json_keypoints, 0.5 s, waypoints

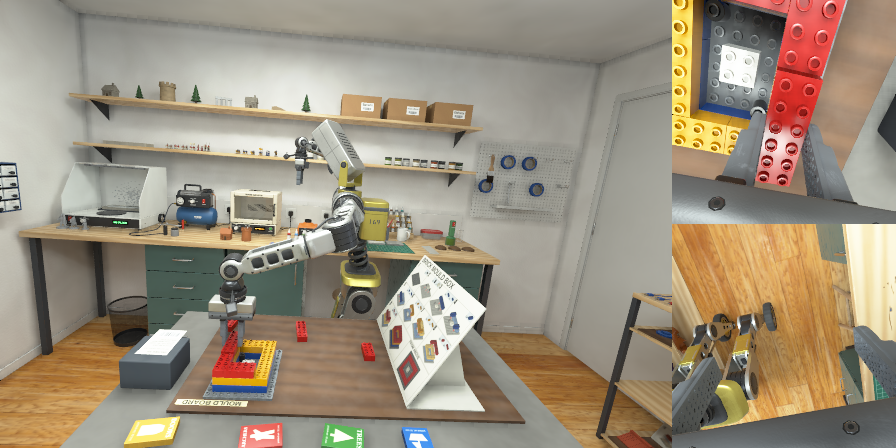R 297 -358 1283, 0 0 -100, 0 -100 0, 110. L 356 568 899, 0 0 -100, 100 4 0, 30. Base. Camera 118 1319 1379, -2 -98 -18, -100 1 7
{"right": {"points": [296.9, -357.8, 1402.8, 296.9, -292.9, 1282.7, 297.0, -422.9, 1282.9]}, "left": {"points": [356.2, 568.4, 1019.5, 381.5, 568.8, 899.5, 331.2, 566.9, 899.4]}, "base": [0.0, 0.0, 0.000]}

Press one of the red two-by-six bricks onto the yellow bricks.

{"right": {"points": [296.9, -357.9, 1402.7, 296.9, -293.0, 1282.7, 297.0, -423.0, 1282.8]}, "left": {"points": [356.0, 568.9, 1005.4, 376.4, 569.2, 885.4, 336.1, 567.7, 885.4]}, "base": [-0.3, 0.0, 0.000]}
